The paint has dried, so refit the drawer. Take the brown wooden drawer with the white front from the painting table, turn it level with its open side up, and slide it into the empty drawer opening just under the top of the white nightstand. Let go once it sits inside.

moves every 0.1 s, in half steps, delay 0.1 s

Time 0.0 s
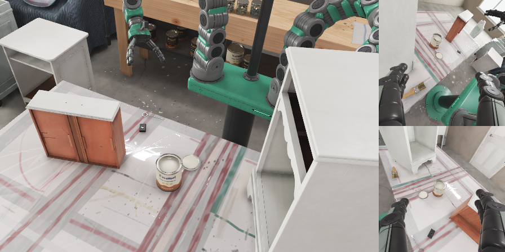C545 R466690535531556423418475448126t500425646i512574647m488574647e482629634 L613691494422562495466464587126t500575645i512426647m488426647e680632557

hold
R494502499499498502500t500506500i500494500m500494500
R484506501495498504500t500512500i500489500m500489500
R466512500489494508500i500489500m500489500
R448520500485490512500t500510499i500490499m500490499
R431526498480488517500t500507500i500489500m500489500
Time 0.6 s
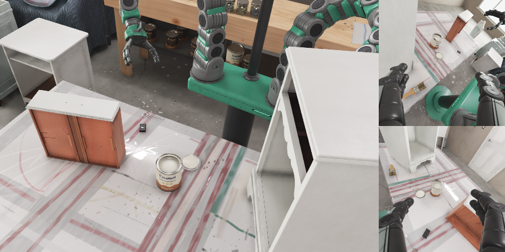C545 R461692535531554422421468447109t500436646i512563647m488563647e478632636 L613691494422562495466464587126t500575645i512426647m488426647e680632557

R416530497476486521500t500506500i500489500m500489500
R409532498473486522500t500505500i500488500m500488500
R406534499472486524500t500506500i500489500m500489500
R406534499474488525500t500507500i500489500m500489500e430566491
R409534498474488525500t500508500i500488500m500488500e435548478
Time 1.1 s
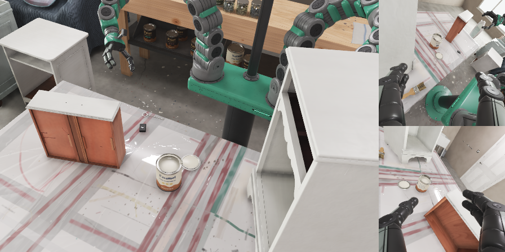C545 R438700535534541415437443447084t500446646i512546647m488546647e458650638 L613691494422562495466464587126t500575645i512426647m488426647e680632557

R407536497471490526500t500509500i500488500m500488500e434546471
R409534498471490526500t500509500i500489500m500489500e436550467
R409532498473492526500t500509500i500495500m500495500e440558464
R407532497473494526500t500509500i500496500m500496500e443568457
R416530497474494525500t500511500
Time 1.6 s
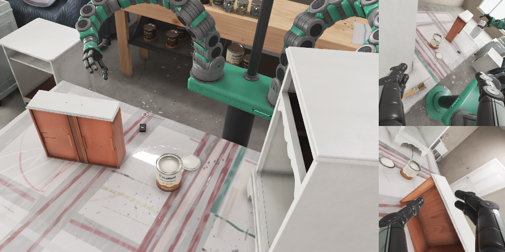C545 R414709534535527410458419459057t500458646i512533647m488533647e440665630 L613691494422562495466464587126t500575645i512426647m488426647e680632557

R428526496477496522500t500503499i500495499m500495499
R433524495479498519500t500501500i500499500m500499500e457552457
R435524496479498519500t500503500e449548464
R434522497478498520500t500511498i500494499m500494499e446550470
R433522495478498520500t500502500i500501500m500501500e444556473
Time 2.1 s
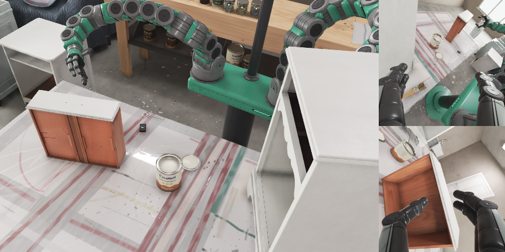C545 R394715534535515407476406476048t500466646i512530647m488530647e427681618 L613691493422562495466464587126t500575645i512426647m488426647e680632557

R432524492477498522500t500501500i500501500m500501500e441562474
R433528486477500522500e442570477
R450522479478500520500e454560481
R469514473480500517500e466542483
R488506471486500511500e482518486
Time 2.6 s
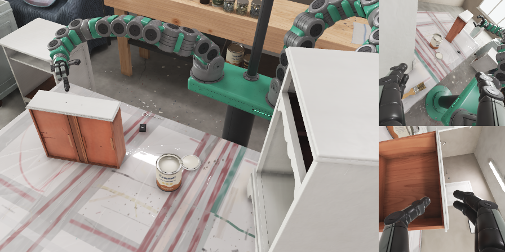C545 R379721530536503407496400495045t500468645i512530647m488530647e412698611 L613691494422562495466464587126t500575645i512426647m488426647e680632557

R499504477493502505500e493500492
R502502488498502504500
hold
hold
R503500490500498500500t500502500i500498500m500498500
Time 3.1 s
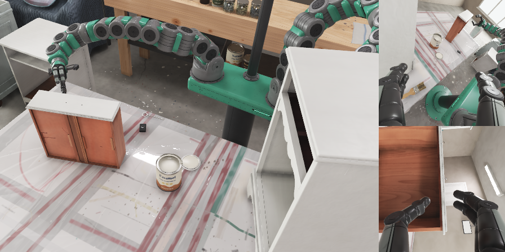C545 R378722527535500406500400500045t500468645i512530647m488530647e409700609 L613691494422562495466464587126t500575645i512426647m488426647e680632557

R505500478t500505500i500495500m500495500e492498489
R509500462500494500500e487498477
R510500451500492500500t500501500i500499500m500499500e486506466
R511502440500492500500t500506499i500495499m500495499
R510500438500492500500t500502500i500498500m500498500
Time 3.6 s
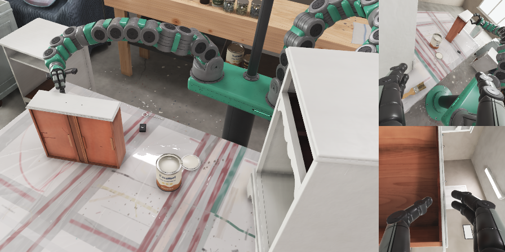C545 R380722517540500408500400500037t500472645i512526647m488526647e407700604 L613691493422562495466464587126t500575645i512426647m488426647e680632557

R511500436500492500500t500505499i500496499m500496499e488520453
R510500442498492499500t500501501i500499501m500499501e486520461
R506500458498494499500t500504500i500496500m500496500
R505500473
R503500486500500500500t500504500i500495500m500495500
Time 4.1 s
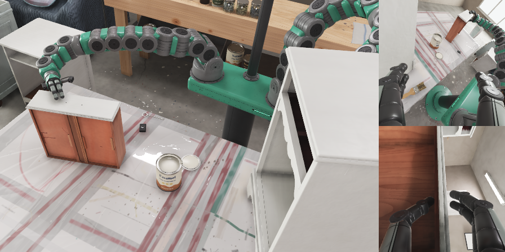C545 R382722503547500412500400500027t500478645i512522646m488522646e404707593 L613691493422562495466464587126t500575645i512426647m488426647e680632557

Rt500508497i500494498m500494498 L500500500
Rt500501500i500499500m500499500
R499500502t500504499i500497499m500497499
Rt500510497i500492498m500492498
Rt500514494i500489496m500489496
